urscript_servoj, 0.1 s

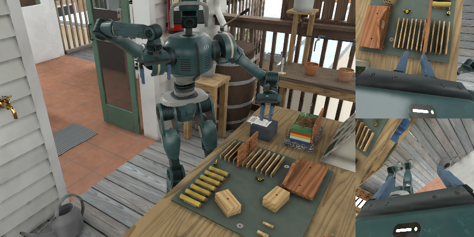R joints -10 128 33 112 -49 92 -143, 351 -299 400, 0 0 -100, 0 -100 0, 110. L joints 34 43 -27 111 -120 78 -26, 519 193 171, 46 -41 -78, -84 -50 -23, 32. Torso joints 439. Base. Camera 1640 -691 920, -82 31 -47, 37 93 -3
servoj([-0.1771, 2.2328, 0.5684, 1.9487, -0.8478, 1.5975, -2.5000]) # right
rq_move(0) # right
servoj([0.5943, 0.7441, -0.4632, 1.9287, -2.0959, 1.3670, -0.4517]) # left
rq_move(181) # left
set_torso([0.439])
set_base([0.000, 0.000, 0.0000])

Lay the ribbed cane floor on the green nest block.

servoj([0.7088, 0.5943, -0.5478, 1.7881, -2.0891, 1.4360, -0.3738]) # left
